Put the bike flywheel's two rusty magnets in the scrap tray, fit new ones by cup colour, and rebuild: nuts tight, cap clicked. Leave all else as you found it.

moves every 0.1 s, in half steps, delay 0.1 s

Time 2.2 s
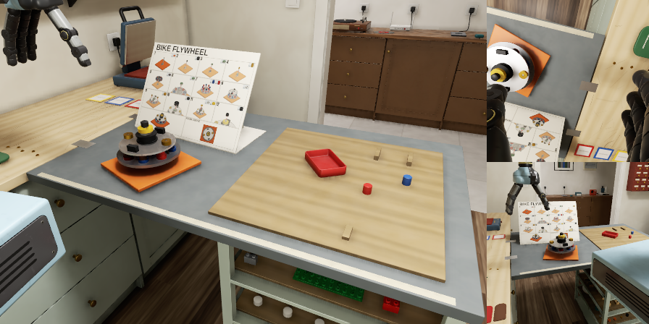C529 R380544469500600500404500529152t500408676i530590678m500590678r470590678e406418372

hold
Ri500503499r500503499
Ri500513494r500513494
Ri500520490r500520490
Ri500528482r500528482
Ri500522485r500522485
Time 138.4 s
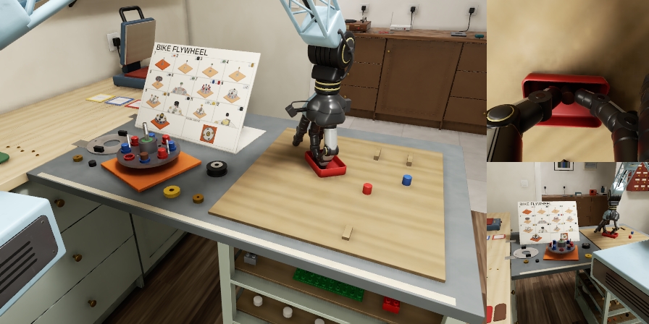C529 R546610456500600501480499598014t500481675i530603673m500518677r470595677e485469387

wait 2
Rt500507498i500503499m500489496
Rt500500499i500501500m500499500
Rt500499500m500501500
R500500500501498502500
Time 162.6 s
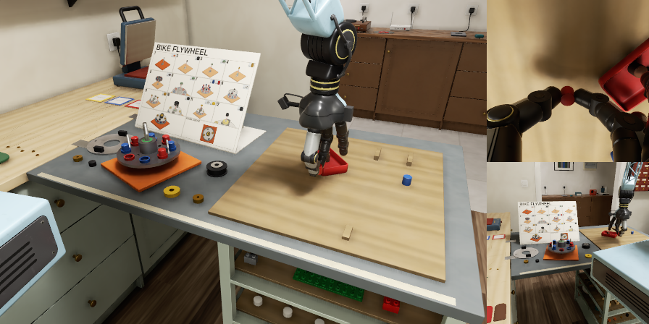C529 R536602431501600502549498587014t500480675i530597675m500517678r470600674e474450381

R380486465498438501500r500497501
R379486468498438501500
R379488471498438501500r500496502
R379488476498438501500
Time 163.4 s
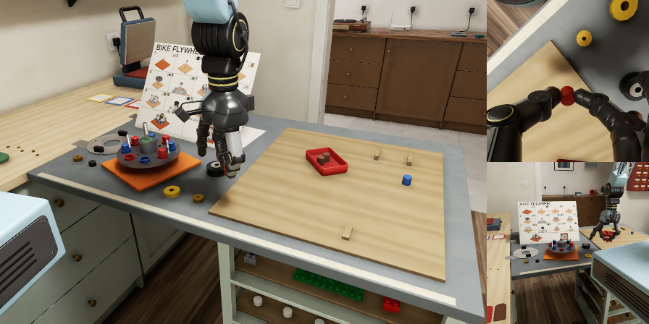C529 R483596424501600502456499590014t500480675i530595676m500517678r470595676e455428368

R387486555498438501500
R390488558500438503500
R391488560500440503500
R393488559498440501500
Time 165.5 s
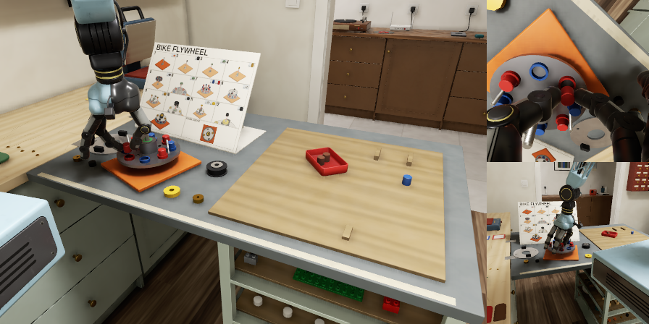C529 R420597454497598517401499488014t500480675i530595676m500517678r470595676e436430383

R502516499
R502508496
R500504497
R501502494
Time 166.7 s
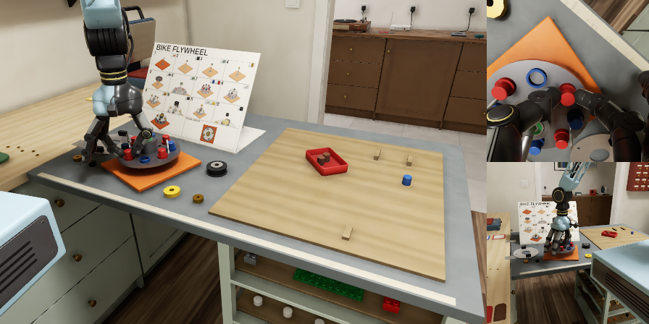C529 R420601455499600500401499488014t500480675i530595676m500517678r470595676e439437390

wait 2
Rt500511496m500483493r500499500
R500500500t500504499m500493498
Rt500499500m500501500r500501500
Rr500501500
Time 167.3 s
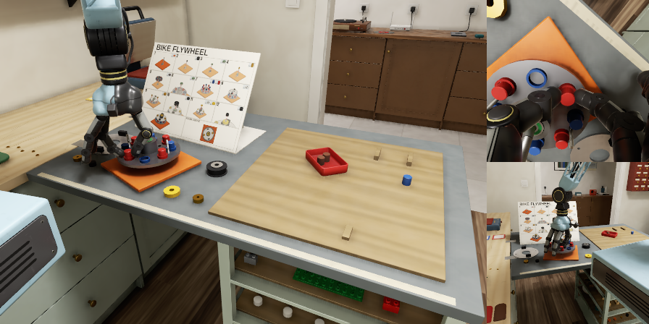C529 R420601455499600500401499488014t500480676i530595676m500517678r470594677e440437390

Rt500499500
Rt500499500m500500499
Rt500497500m500502500
Rt500493500i500508496m500507500r500508496
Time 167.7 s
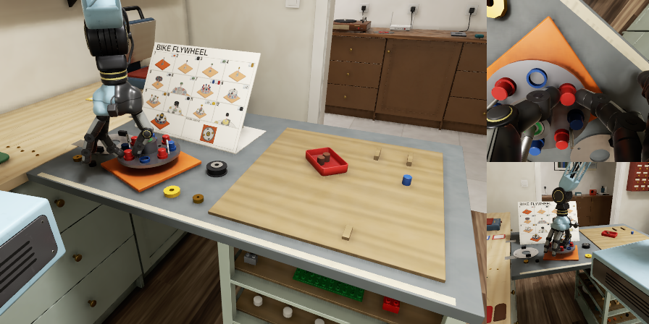C529 R420601455499600500401499488018t500478676i530595676m500519678r470596676e440437390

Rt500498500i500515492m500502500r500515492
R500494500t500497500i500517491m500504500r500516490
R500486500t500498500i500516490m500503500r500514491
R499476498i500515489r500512491
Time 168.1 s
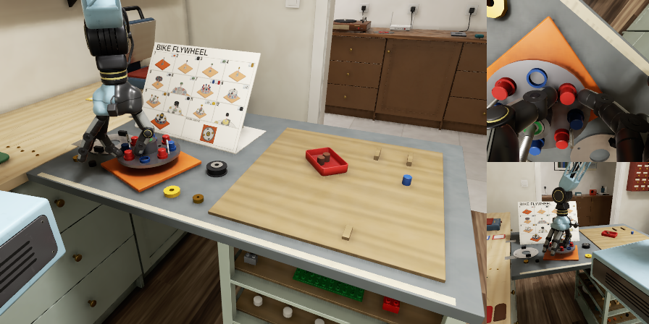C529 R420600455499600500401499488026t500474676i530608670m500523678r470608670e440437390

R503470497i500511491r500512491
R530468496500498500500i500508493r500509493
R563468494
R593476490r500502498
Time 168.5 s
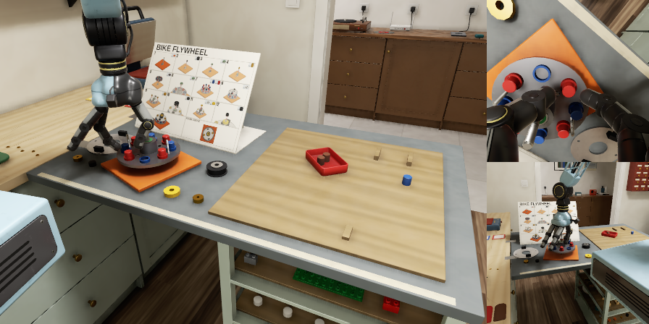C529 R422594454499600500401499488031t500472676i530622659m500526678r470622659e441433386

R613484486i500501499r500502498
R623488485
R625490487r500503497
R623490486
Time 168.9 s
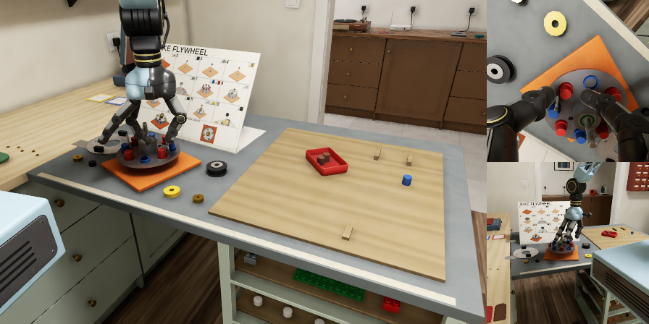C529 R445590452498600500401498488031t500472676i530624657m500526678r470622659e453432377

R622490484
R623490486r500504496
R622492487
R622492487
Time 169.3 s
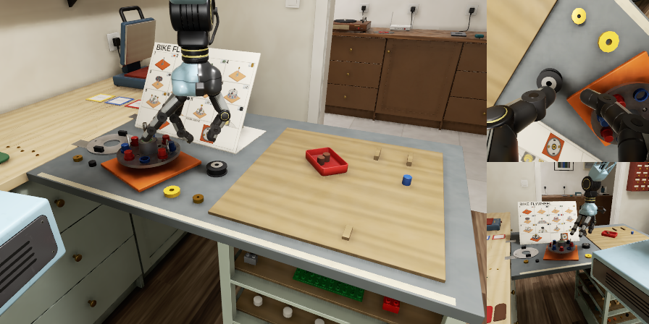C529 R472588448498600500401498487031t500472676i530624657m500526678r470622660e465434369

R623490486
R623494486
R623498486
R622504487
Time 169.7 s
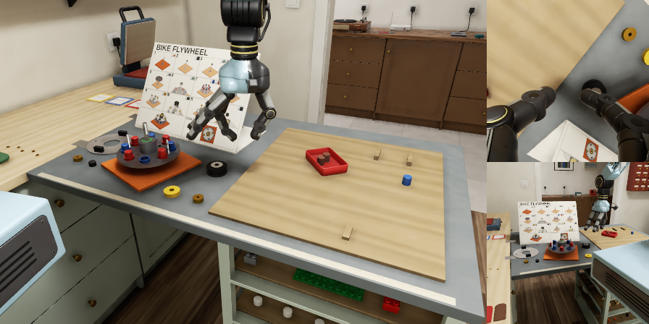C529 R499586445498600500401498487031t500472676i530624657m500526678r470622659e477439363

R622510487
R622518487
R622522487
R622522487
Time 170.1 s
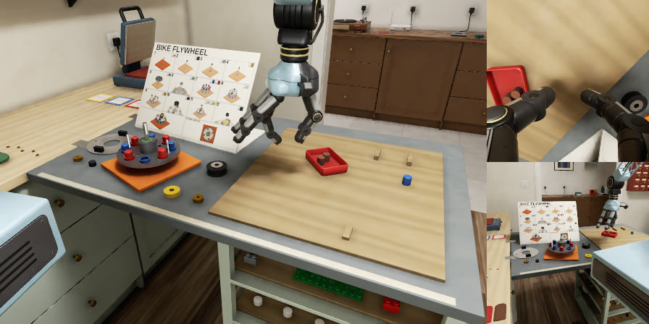C529 R526588442498600499401498488031t500472676i530624657m500526678r470622659e488448360

R622520487
R621520485
R621522485
R622522487
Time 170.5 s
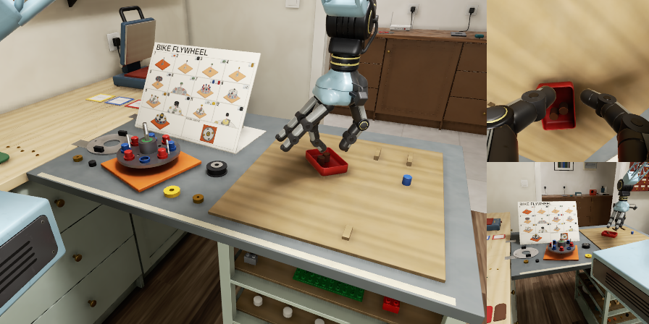C529 R552593439498600499401498488031t500472676i530624657m500526678r470622659e500461358

R622522487
R622522487
R619522487
R600518489
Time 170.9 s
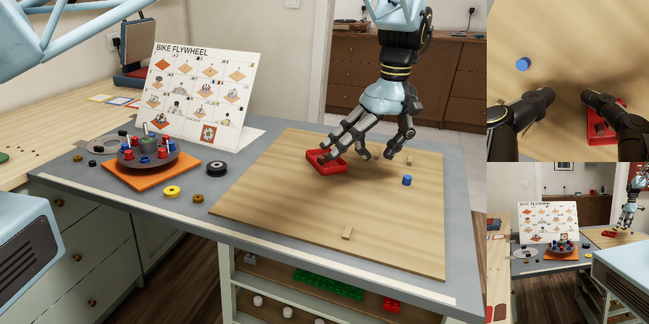C529 R578598436498600499401497488031t500472676i530624657m500526678r470622659e510478359

R576514491
R541506497
R514502501
hold
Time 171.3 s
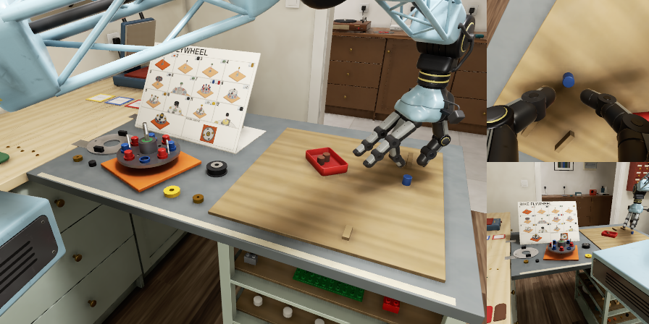C529 R595601433498600499401498488031t500472676i530624657m500526678r470622659e515494361

R498498501502500499500
R500500500
hold
R497504500
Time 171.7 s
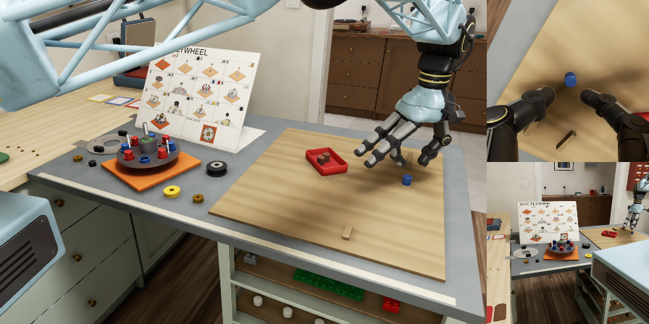C529 R596601433498600500401498488031t500472676i530624657m500526678r470622659e515493361

R496506498
R497508497
R497508497
R497510497
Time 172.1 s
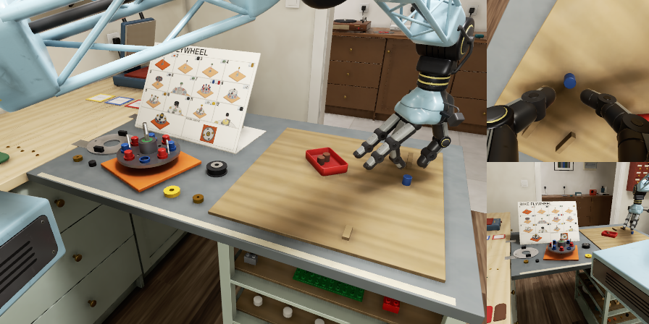C529 R595602433499600500401499488031t500472676i530624657m500526678r470622659e515493360

R497510497
R497510497
R496508498
R495508497
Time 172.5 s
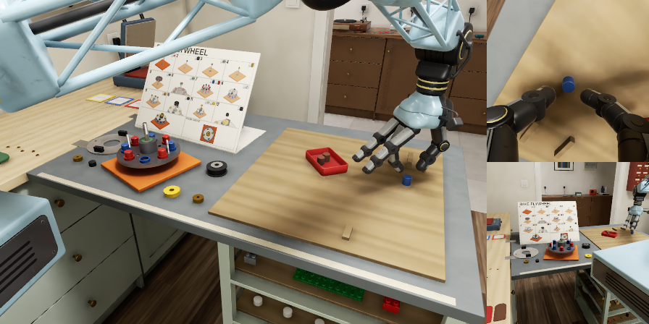C529 R595604433498600500401498488031t500472676i530624657m500526678r470622659e515493360

R497508497
R499510498
R499510498
R497510500
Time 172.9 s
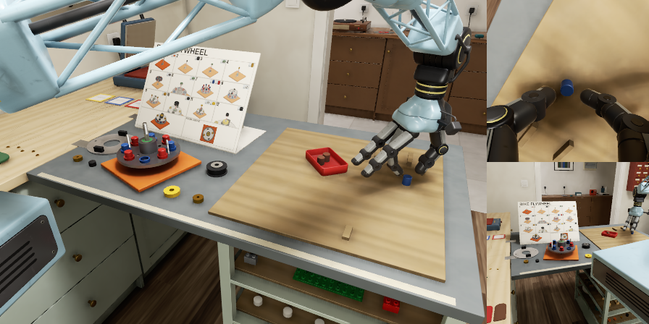C529 R594606432498600500401499488031t500472676i530624657m500526678r470622659e515494360

R500508500
R500510500
R500510500
R500508500
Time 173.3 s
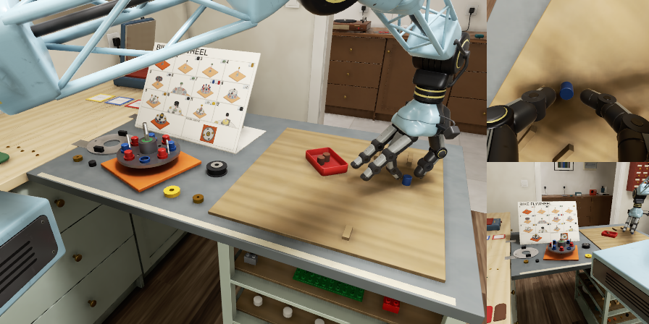C529 R594608432498600500401498488031t500472676i530624657m500526678r470622659e516495360

R500508500
R500510500
R498510501
R498510501
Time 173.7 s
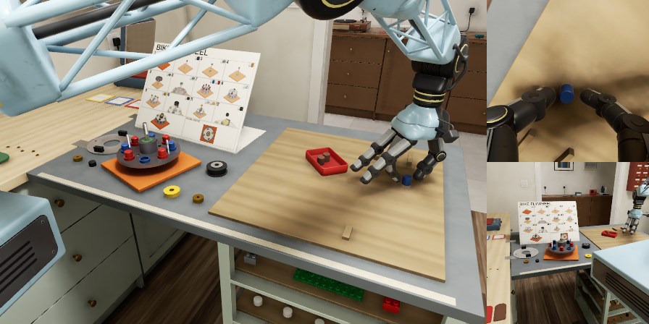C529 R594611432498600500401499488031t500472676i530624657m500526678r470622659e516496360

R500510500
R500510497
R499510498
R499500498t500499500
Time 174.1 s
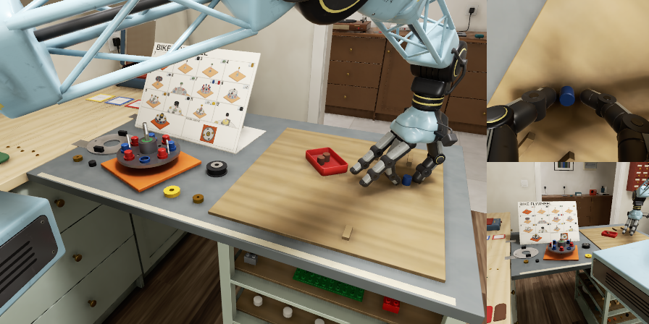C529 R594612432499600500401499488031t500473676i530624657m500526678r470622659e516497360

hold
R500500500
hold
hold
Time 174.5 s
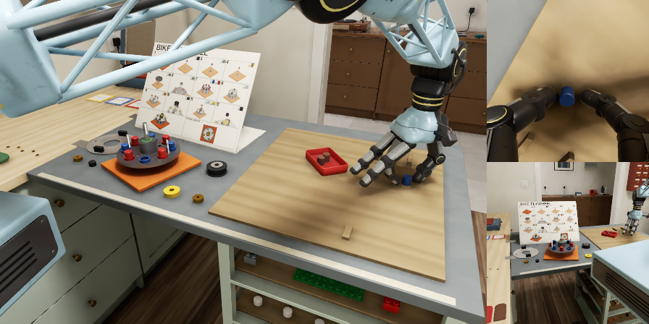C529 R594612432499600500401499488031t500472676i530624657m500526678r470622659e516497360

hold
R499496498t500503500m500496500r500503497
R500494497t500506500m500493500
R502494499t500510500m500490500
Rt500502500m500497499r500503497
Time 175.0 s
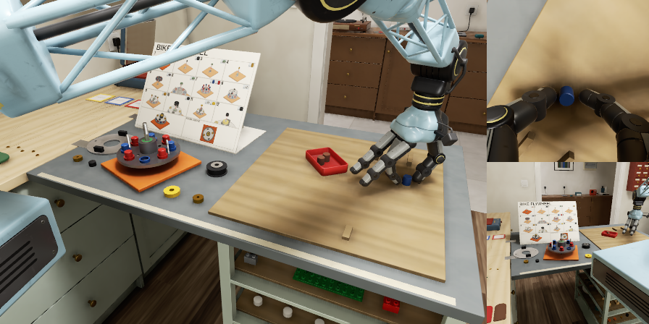C529 R594612432499600500401499488026t500474676i530624657m500524678r470621660e516497360

R498500501500498500500t500506498i500497503m500490496r500501499
Rt500502499i500500501m500494498r500503497
Rt500508497i500496504m500487496r500501499
Rt500513495i500492506m500481493r500497502
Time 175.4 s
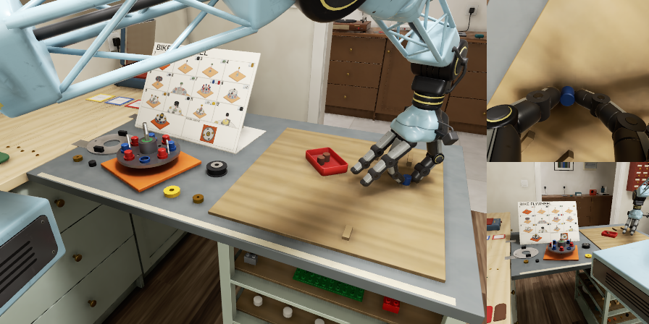C529 R594611432499600500401499487016t500478675i530623658m500518677r470620661e516497360

Rt500514495m500480492r500494505
Ri500492506r500493505
R500498500i500492505r500495503
R500494500i500492505r500496503
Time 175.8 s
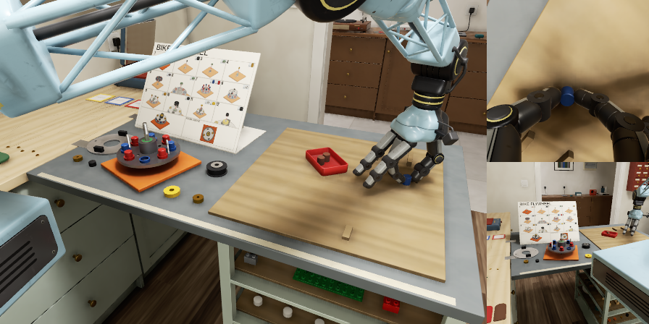C529 R594611432499600500401499487014t500480675i530615664m500517677r470613667e516497360

R497486500i500492505r500494504
R480470501500498500500i500492505r500493504
R457456505500494500500i500492505r500498501
R420454510500488500500i500492504r500498501
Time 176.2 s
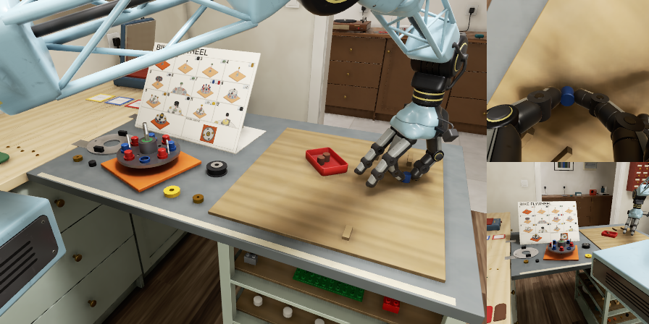C529 R593609432498600500401498486014t500480675i530606670m500517677r470606672e515493359

R391462513500482500500i500491504r500497502
R377468514500480500500
R374470514498480501500
R372472515498480501500r500499500
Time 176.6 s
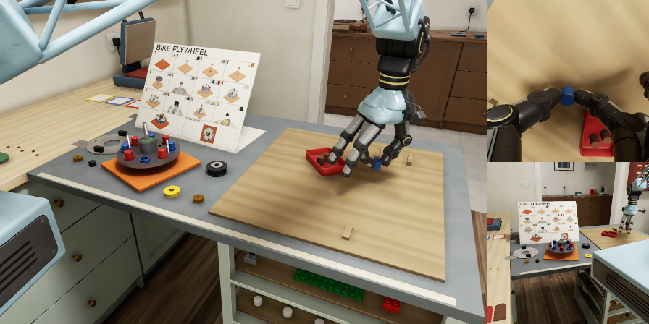C529 R572600435500600500403500475014t500480675i530596675m500517677r470603673e508473357

R372474515500480503500
R374472514500480503500
R375472513500480503500r500498501
R375474516498480501500
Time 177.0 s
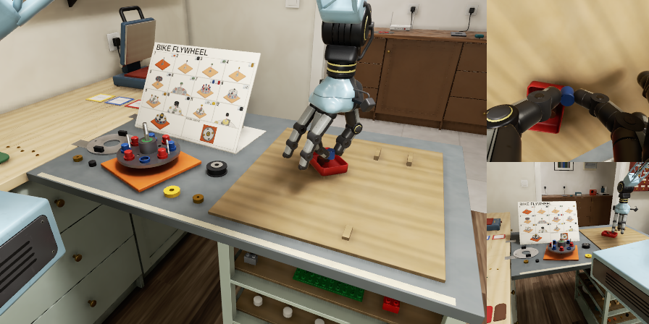C529 R544594438500600500408500461014t500480675i530595676m500517677r470601674e498457356

R374476514498480501500r500496502
R374480517500480503500
R372486516500480503500
R374494514498480501500
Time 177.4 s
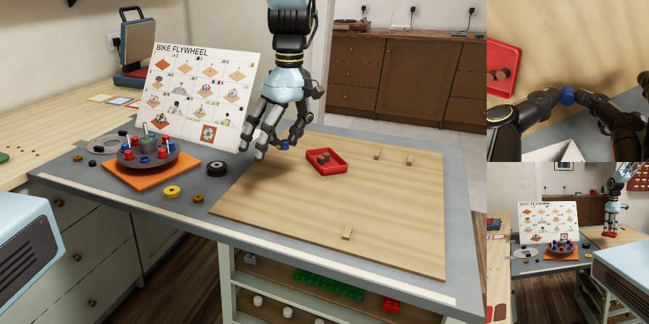C529 R517589441500600500415500447014t500480675i530595676m500517677r470598675e487445358

R372500516498480501500
R372506516500480503500
R374508514500482503500
R374508514498482501500
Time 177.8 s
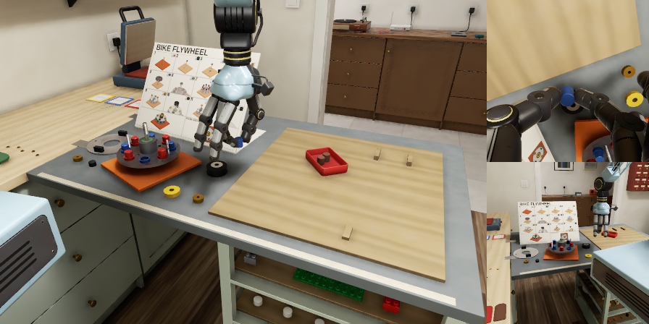C529 R489589445500600500424500435014t500480675i530595676m500517677r470597676e477439363

R372508516498480501500
R372508516500478500500
R374508514500480500500
R374508514501480502500
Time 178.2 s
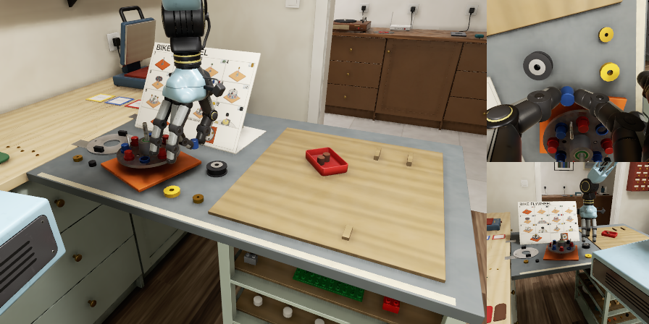C529 R462591448500600499434499425014t500480675i530595676m500517677r470597676e467436370

R378508513500480503500
R400506511498484501500
R425504508500490500500
R458502506501494502500
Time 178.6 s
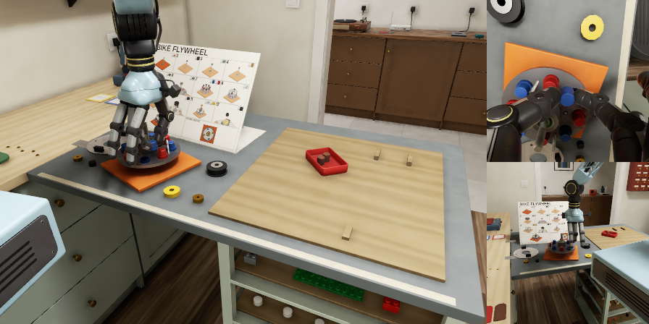C529 R436593451500600499445499416014t500480675i530595676m500517677r470597676e457436379

R484500503
R497500500
hold
hold
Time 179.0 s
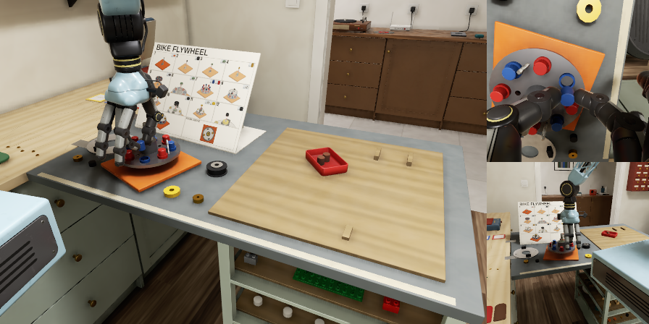C529 R431593452499600499448499415014t500480675i530595676m500517677r470597676e455436380

hold
R507508496508500516500e535504479
R514516491517500530500e564510462
R516520492515500524500e555514472
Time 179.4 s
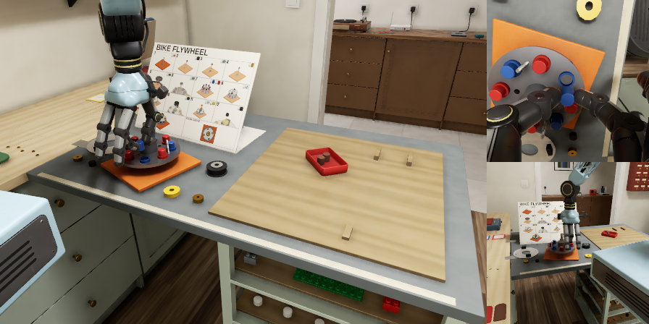C529 R430594452495600502448499415014t500480675i530595676m500517677r470597676e458436379

R507522496e530516496
R498522501e512514508
R500518500
R503508497
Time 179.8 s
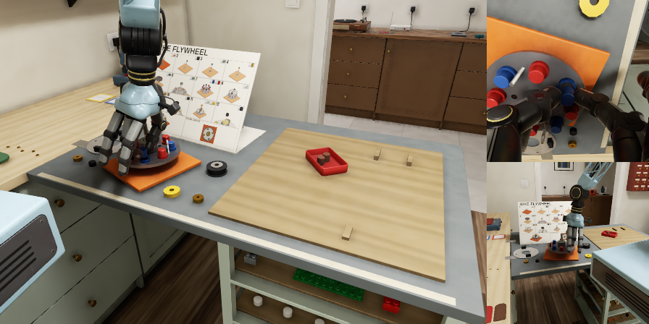C529 R432599451485599508448499415014t500480675i530595676m500517677r470597676e465439377

R503502497
R503500497
R503502497
R500502500496500493500
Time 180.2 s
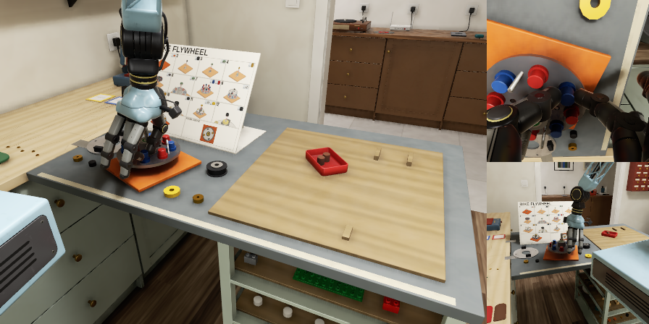C529 R433600450485598508448499415014t500480675i530595676m500517677r470597676e465440377

R496502501490500485500
R493502504488500479500
R493504504488500479500
R495502504491500486500
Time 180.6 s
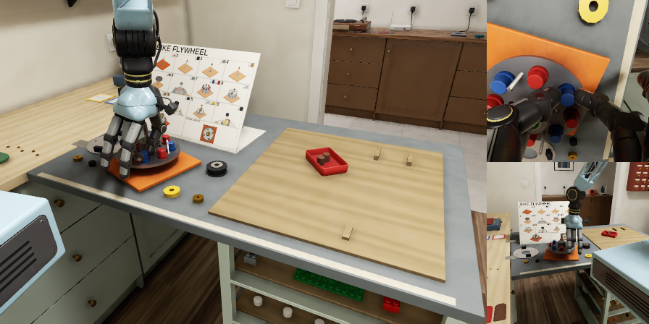C529 R432600451493600503448499415014t500480675i530595676m500517677r470597676e457438382

R498500501
hold
hold
Rt500510496m500484494r500499500
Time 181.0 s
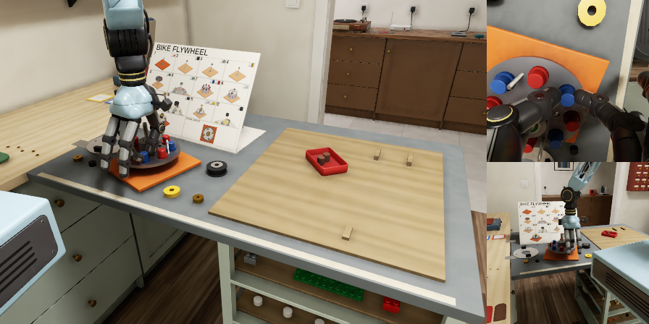C529 R432601451499600499448499415014t500480675i530595676m500517677r470597676e452438385

R500500500t500504499m500494498
Rt500499500m500501500r500501500
R500500500500498500500r500501500
Rt500499500
